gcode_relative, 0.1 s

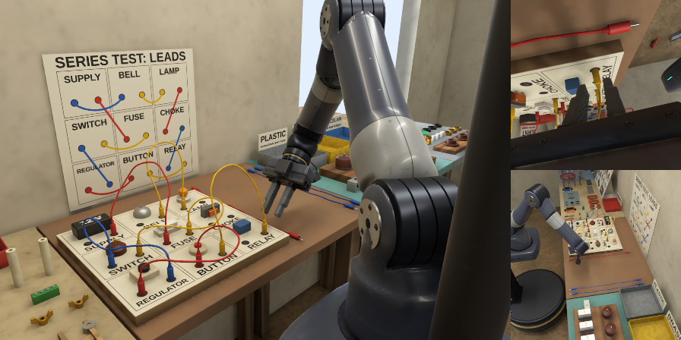R 433 -132 71, -12 70 -70, -99 -17 0, 24. Base. Camera -123 463 467, 67 -65 -34, -70 -72 0

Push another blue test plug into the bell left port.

G91 G1 X3.8 Y-17.5 Z16.8 A-0.2 B0.9 C-1.0 S23.9
